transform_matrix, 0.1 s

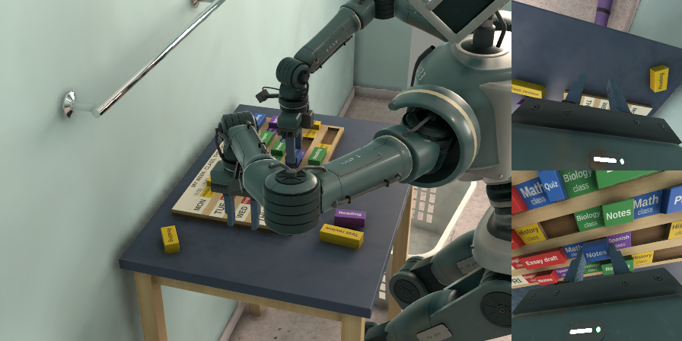R 449 -17 48, -1 0 -100, 23 -97 -1, 42. L 369 329 90, 0 0 -100, 97 23 0, 40. Base. Camera -343 1368 983, 47 -71 -52, -85 -53 -3
right matrix: 0.974 0.227 -0.008 0.449 0.227 -0.974 0.004 -0.017 -0.007 -0.006 -1.000 0.048; gripper: 0.042
left matrix: -0.225 0.974 -0.004 0.369 0.974 0.225 0.000 0.329 0.001 -0.004 -1.000 0.090; gripper: 0.040
base: 0.000 0.000 0.000

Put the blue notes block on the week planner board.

right matrix: 0.974 0.227 -0.005 0.448 0.227 -0.974 -0.002 -0.017 -0.005 0.001 -1.000 0.041; gripper: 0.030
left matrix: -0.225 0.974 -0.004 0.370 0.974 0.225 0.000 0.328 0.001 -0.004 -1.000 0.090
